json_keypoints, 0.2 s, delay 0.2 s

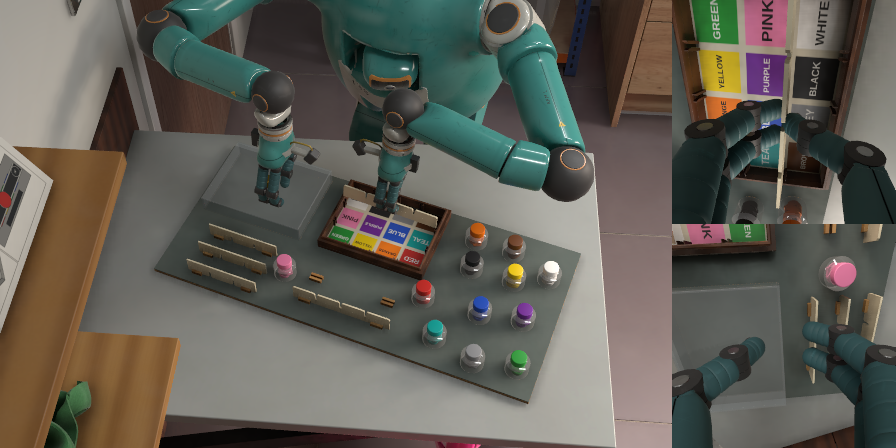R 488 -43 147, 7 1 -100, 99 7 7, 29, tips 0 -24 145, 12 22 146, -12 22 146. L 373 130 74, 11 -4 -99, -99 -7 -10, 0, tips 0 7 144, 12 -7 145, -12 -7 145. Base. Camera 1479 630 1577, -53 -30 -79, -45 89 -3
{"right": {"points": [479.4, -44.0, 266.2, 464.0, -45.0, 144.7, 512.7, -41.7, 148.3], "thumb": [0.0, -23.7, 145.1], "index": [11.5, 22.3, 146.2], "middle": [-11.5, 22.3, 146.2]}, "left": {"points": [360.2, 134.4, 193.0, 363.1, 129.2, 72.8, 382.9, 130.5, 74.9], "thumb": [0.0, 6.9, 143.8], "index": [11.5, -6.6, 145.4], "middle": [-11.5, -6.7, 145.5]}, "base": [0.0, 0.0, 0.000]}

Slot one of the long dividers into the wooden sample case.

{"right": {"points": [479.4, -43.9, 266.2, 463.8, -45.0, 144.7, 513.1, -41.7, 148.4], "thumb": [0.0, -24.0, 145.2], "index": [11.5, 23.3, 146.1], "middle": [-11.5, 23.3, 146.1]}, "left": {"points": [360.6, 135.9, 185.0, 363.2, 131.5, 64.7, 383.1, 132.8, 66.8], "thumb": [0.0, -18.8, 127.0], "index": [11.5, 14.1, 133.7], "middle": [-11.5, 14.2, 133.6]}, "base": [-0.1, -0.2, 0.000]}
